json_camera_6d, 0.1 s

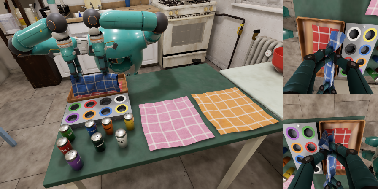R -312 -90 708, 6 79 61, -22 -59 78, 0, tips 0 -7 147, 12 2 146, -12 5 148. L -183 -114 723, 6 79 61, 22 58 -78, 0, tips 0 5 146, 12 -5 148, -12 -4 147. Base. Camera 480, -6 -79 -61
{"right": {"position": [-0.312, -0.090, 0.708], "rotation": [-0.975, 0.178, -0.135, -0.215, -0.588, 0.779], "gripper": 0.000, "thumb": [0.000, -0.007, 0.147], "index": [0.012, 0.002, 0.146], "middle": [-0.012, 0.005, 0.148]}, "left": {"position": [-0.183, -0.114, 0.723], "rotation": [0.975, -0.176, 0.138, 0.216, 0.584, -0.783], "gripper": 0.000, "thumb": [0.000, 0.005, 0.146], "index": [0.012, -0.005, 0.148], "middle": [-0.012, -0.004, 0.147]}, "base": [0.000, 0.000, 0.000]}

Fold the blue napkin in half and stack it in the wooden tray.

{"right": {"position": [-0.313, -0.091, 0.706], "rotation": [-0.975, 0.177, -0.135, -0.214, -0.589, 0.779], "gripper": 0.000, "thumb": [0.000, 0.026, 0.125], "index": [0.012, -0.019, 0.134], "middle": [-0.012, -0.023, 0.132]}, "left": {"position": [-0.183, -0.116, 0.722], "rotation": [0.975, -0.176, 0.138, 0.216, 0.588, -0.779], "gripper": 0.000, "thumb": [0.000, -0.027, 0.124], "index": [0.012, 0.023, 0.131], "middle": [-0.012, 0.019, 0.133]}, "base": [0.000, 0.000, 0.000]}
